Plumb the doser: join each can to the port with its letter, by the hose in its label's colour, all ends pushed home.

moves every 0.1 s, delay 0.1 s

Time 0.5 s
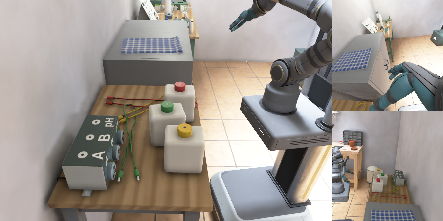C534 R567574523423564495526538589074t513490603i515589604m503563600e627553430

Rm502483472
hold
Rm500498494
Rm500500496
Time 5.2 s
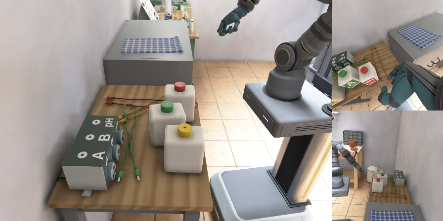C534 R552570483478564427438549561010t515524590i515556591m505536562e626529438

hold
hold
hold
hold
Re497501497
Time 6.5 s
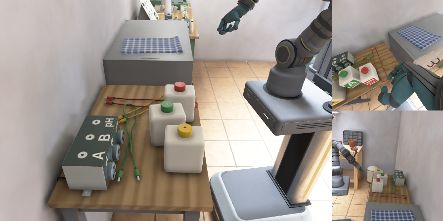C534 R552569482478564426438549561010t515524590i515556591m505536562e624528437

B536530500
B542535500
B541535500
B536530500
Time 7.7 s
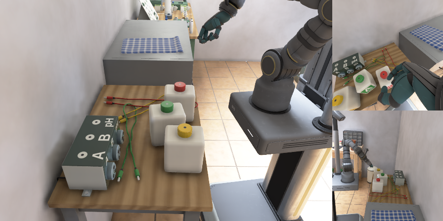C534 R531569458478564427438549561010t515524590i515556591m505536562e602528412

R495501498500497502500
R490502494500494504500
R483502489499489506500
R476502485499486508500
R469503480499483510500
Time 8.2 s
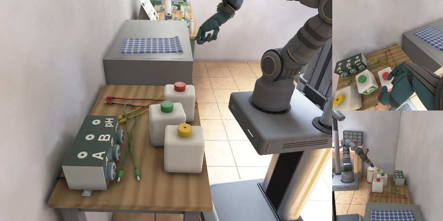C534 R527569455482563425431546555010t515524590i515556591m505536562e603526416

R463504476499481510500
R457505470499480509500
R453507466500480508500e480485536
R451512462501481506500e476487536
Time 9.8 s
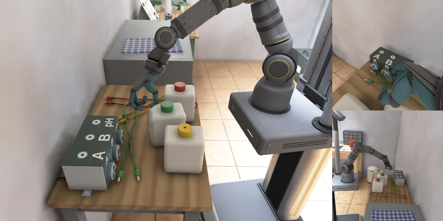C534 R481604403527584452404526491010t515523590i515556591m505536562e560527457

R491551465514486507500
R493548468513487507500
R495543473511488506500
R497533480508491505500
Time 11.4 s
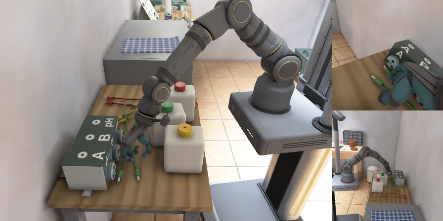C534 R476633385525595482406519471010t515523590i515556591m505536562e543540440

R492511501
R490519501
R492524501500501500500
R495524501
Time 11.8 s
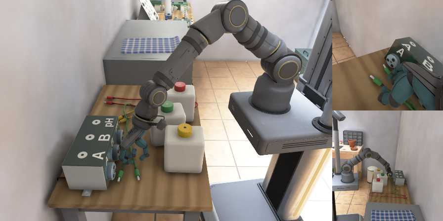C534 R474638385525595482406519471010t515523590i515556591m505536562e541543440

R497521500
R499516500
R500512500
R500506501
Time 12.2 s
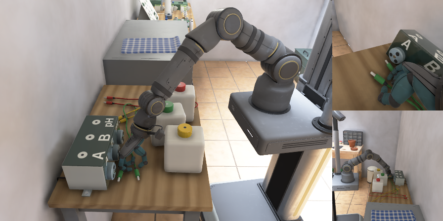C534 R473645385525595482406519472010t515523590i515556591m505536562e538548438

Ri500500501
hold
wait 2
Ri499501502
Rt500503500i500499501
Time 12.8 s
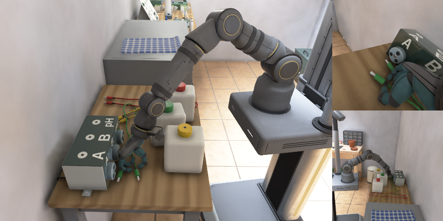C534 R473645385524595482406518472009t514523591i515555591m505536562e537548438

Rt500505500i500496501
hold
Ri500496501
Rt500502500i500496501
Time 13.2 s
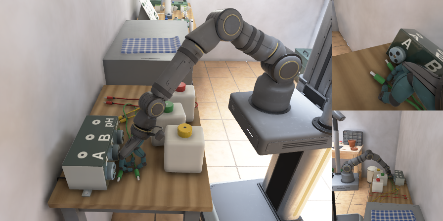C534 R473646385524595482406518472004t514527591i515552591m505536562e537549438

Ri500496501
Rt500501500i500496501
Rt500503500i501496500
Rt500504500i501495500
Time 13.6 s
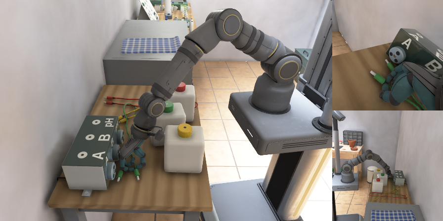C534 R473646385524595482406518472000t515529591i515547592m505536562e537549438

Rt500501499i500498499
Rt501507496i501494496m500500498
Rt502512493i502490493m500500497
R501501501i502489493
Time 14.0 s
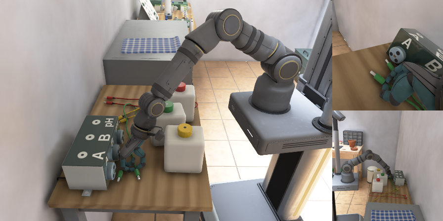C534 R473646385524595482406518472000t515530590i516545591m505536561e537549438

R501496501i502489494m500500497
R501490501m500500497
R501482500502499502500t501510495i501491495
R501476500504498504500t501507497i501494497m500500497
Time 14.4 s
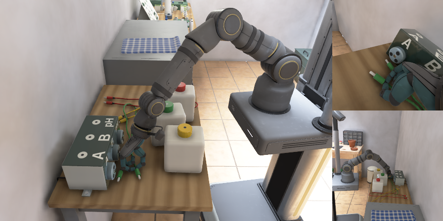C534 R473645385524595482406519472000t515531590i516544591m505536558e538548438

R501473499507496507500t500505498i500495498
R501472499508495509500t500506497m500500497
R501476499508495508500
R500481500506496507500
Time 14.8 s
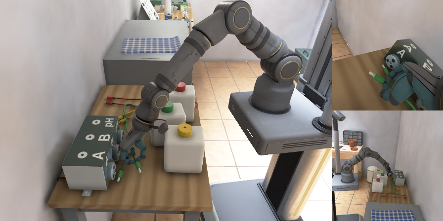C534 R473636385518598490406514469000t515530591i516545592m505537555e543542435

R500490500504497504500m500501499
hold
R500499501
hold
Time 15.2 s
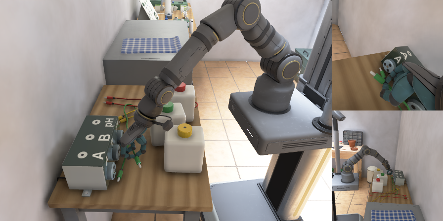C534 R473631385512599496407510466000t515530591i516545592m505537553e547538433

hold
R499495501503500501500
R499489502507500503500
R499480504512499506500
R500474507516498508500
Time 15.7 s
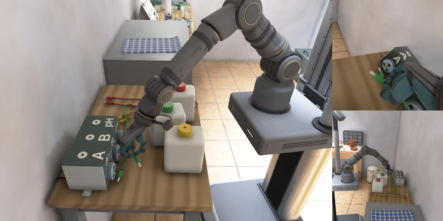C534 R473630386511599500407510466000t515530591i516545592m505537553e548538431

R501470509518498510500
R503469511520498511500t501507496i501493496m500500499
R505469513520498511500t501509496i502492496
R506470515521498511500t501510495i502491495
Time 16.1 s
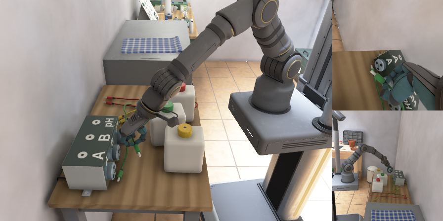C534 R473620389499598521406507466000t515530591i516545592m505537553e556533425

R507471516521498511500t501511494i502490494
R509473516521498511500t501510495i499492495
R511474517521498511500t502511494i502490494
R512475518521498511500t502512493i502489493
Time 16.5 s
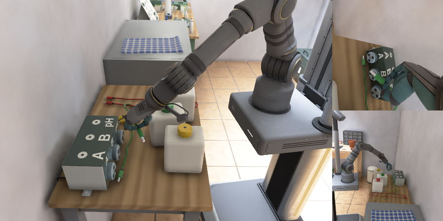C534 R475610395486588545407503464000t514531591i516544592m505537552e565529422

R513476519521498511500t502513493
R514478520521498510500
R516480521521498510500
R517481521521498510500
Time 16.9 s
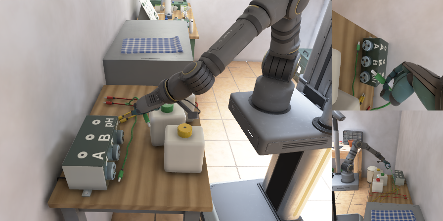C534 R479600402474571565407501462000t514531591i516544592m505537552e572526422

R518483522521498511500
R519485523521498511500
R520487524521499511500
R521490524520499511500
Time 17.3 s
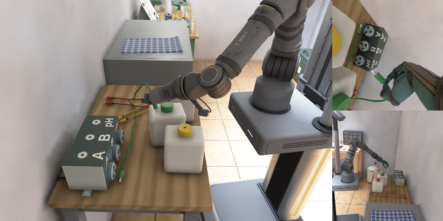C534 R486593410464548580409499459000t514531591i516544592m505537552e578524424

R521494524520498510500
R520498524519498510500t502511494i502490494
R517503522517499509500t502512493i502489493
R512507518515499507500t502509495i502492495
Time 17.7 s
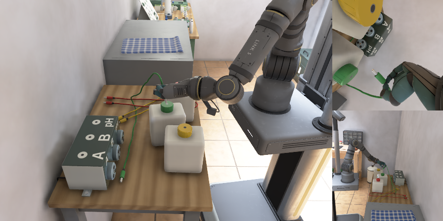C534 R493590419457522588410497457000t514531591i516544592m505537552e580522425

R505509513511499505500t501506497i501494497
R500508509508499504500
R498507505
R498505503502501501500
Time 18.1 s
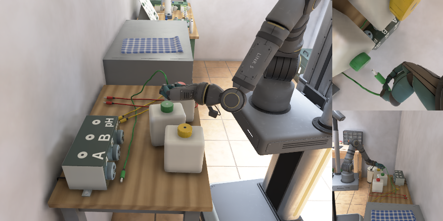C534 R496592424455505589411497455000t514530591i516544592m505537552e579524421

hold
hold
hold
hold
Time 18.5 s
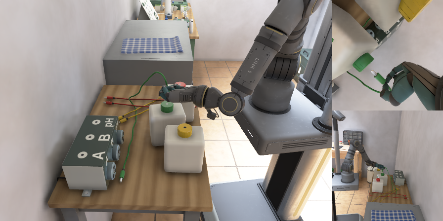C534 R496593425455503589410497455000t514530591i517544592m505537552e579525419

R500501500500496502500
R500501500501492505500
R500502500501489507500
R499503501502489508500
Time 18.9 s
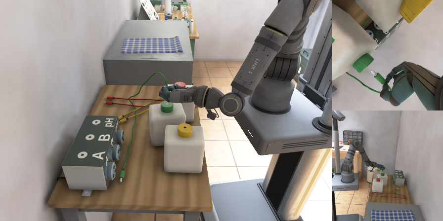C534 R496593425452501588412495452000t514530591i517544592m505537552e579525419

R499503501502489508500
R500503501502489508500
R500503501501489507500
R500503502501491506500
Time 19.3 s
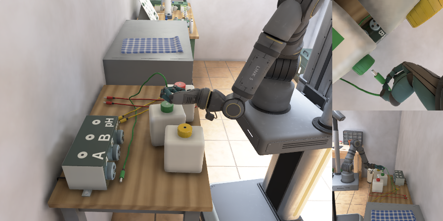C534 R496594424440494580421488440000t514530591i517544592m505537552e578527417

hold
R500502501
R500501501500499500500
hold
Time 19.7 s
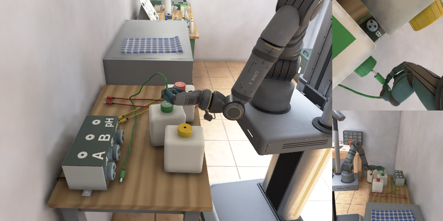C534 R496595424435490575427485434000t514530591i517544592m505537552e576529414

R499500501
hold
hold
hold
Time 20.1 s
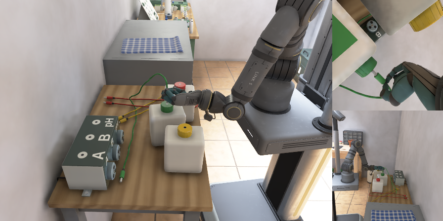C534 R496595424434490575427485433000t514530591i517544592m505537552e576529414

R500503501
R500507501
R500510501
R499510501
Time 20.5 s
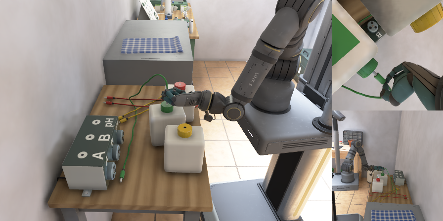C534 R496596424434490575427485433000t514530591i517544592m505537552e576530413

R499507501
Rt502508496i501493495
Rt503509496i501492495
Rt503510495i501491494
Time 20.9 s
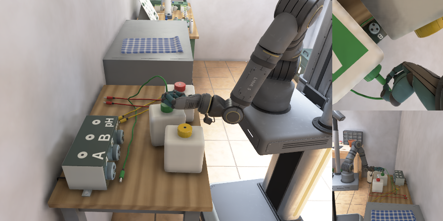C534 R496598425434490575427485433000t513531591i517545592m505537552e575531411

Rt503511494i500490493
Rt502512493i500489492
Rt503513493i502488492
hold
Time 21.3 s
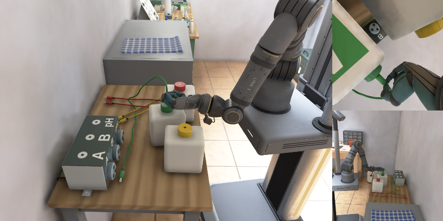C534 R496599425434490575427485433000t513531591i516545592m505537552e575531411

Ri502488492
R499504501
R499507501
R499509501
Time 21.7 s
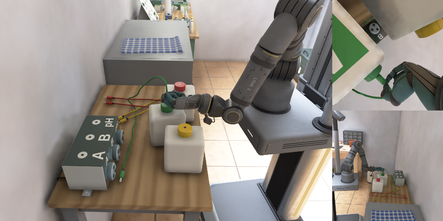C534 R496599425434490575427485433000t513531591i516545592m505537552e575532411

R500511501
R500512501
R499514501
hold
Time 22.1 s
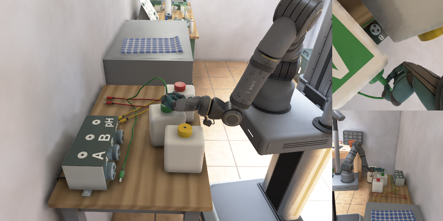C534 R496601425434490575427484433000t511532591i516546593m505537552e573534409

R499510502
hold
hold
hold
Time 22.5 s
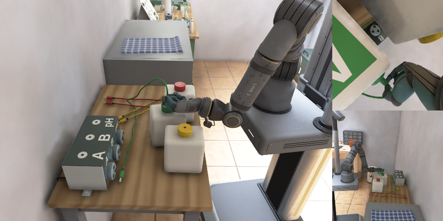C534 R496601424434490575427483433000t509533590i515546593m505537552e573534408

hold
hold
hold
hold
hold
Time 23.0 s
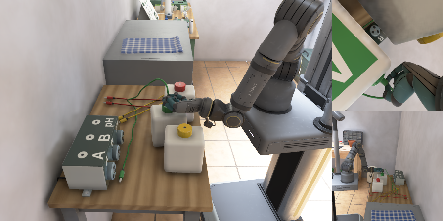C534 R497601424434490574427483433000t509533590i515547593m505537552e573534408

hold
R497500502
R498493500
R498492499t506507496i502491494m500500502
R499493500t504498499i500502498m500500505
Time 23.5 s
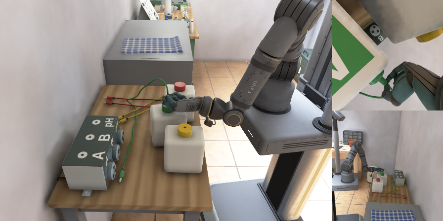C534 R496600424434491575427485434000t512532590i516545592m505537552e574533410

R500494500t502492500i499510499m500499509
Rt500492501i498511500
Rt500493501
Rt500497500m500500502
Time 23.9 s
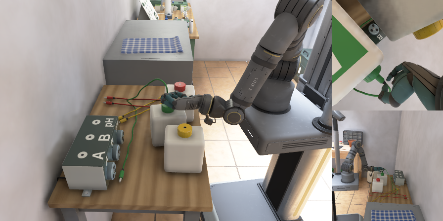C534 R496599424434490575427485433007t514525591i515554591m505536561e575531411

Ri500501500
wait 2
R499501501
hold
R499501501
hold
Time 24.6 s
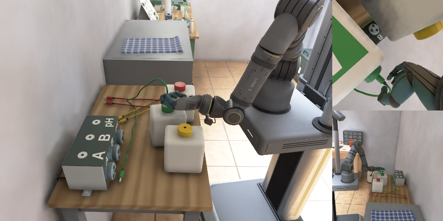C534 R496599424434490575427485433010t515523590i514556592m505536562e575532411

hold
R505495494
R511489488499501500500
R516480482494504501500
R516473481488507502500
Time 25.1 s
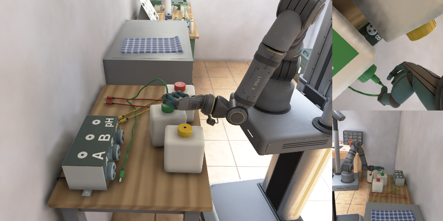C534 R498597421435490575426484434010t515523590i514556592m505536562e576530412

R509468485483509502500
R500467491481511502500
R487472499480512502500
R478479505480512503500
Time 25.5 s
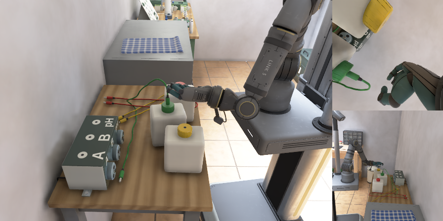C534 R501586416444505583420470448010t515523590i514556592m505536562e581524421

R471487511480511503500
R468494513480511503500
R467501514480511503500
R468505513480511502500
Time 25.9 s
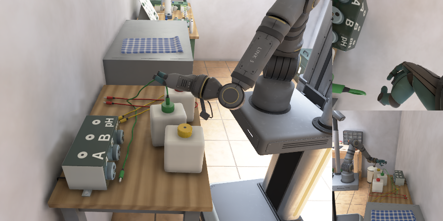C534 R492582420456524586415457469010t515523590i514556592m505536562e580523423

R469509513480511502500
R470511513480511502500
R470514512480511503500
R471515512480511503500
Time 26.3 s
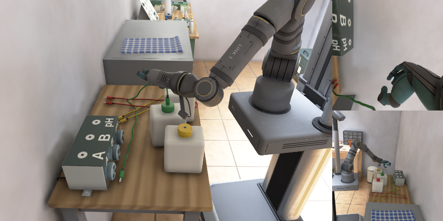C534 R481586424467544583414449493010t515523590i514556592m505536562e574527420

R472517512480511503500
R474518512480511502500
R475520512480511502500
R476520511479511502500
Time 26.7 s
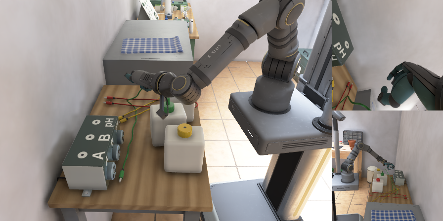C534 R472593428477563574417448518010t515523590i514556592m505536562e566531417

R477522511479511503500
R478522511479511503500
R479524512480511503500
R480525512480511502500
